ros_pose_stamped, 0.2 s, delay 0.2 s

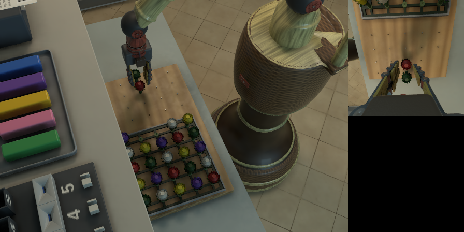R 593 -138 110, 0 0 -100, 98 -18 0, 42. Camera 941 637 1272, -28 -43 -86, -86 51 2
pose: {position: {x: 0.5934, y: -0.1382, z: 0.1105}, orientation: {x: -0.768, y: -0.640, z: 0.002, w: 0.002}}
gripper: {position: 0.0419}

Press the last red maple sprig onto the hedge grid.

pose: {position: {x: 0.5934, y: -0.1377, z: 0.1052}, orientation: {x: -0.768, y: -0.640, z: 0.001, w: 0.002}}
gripper: {position: 0.0469}
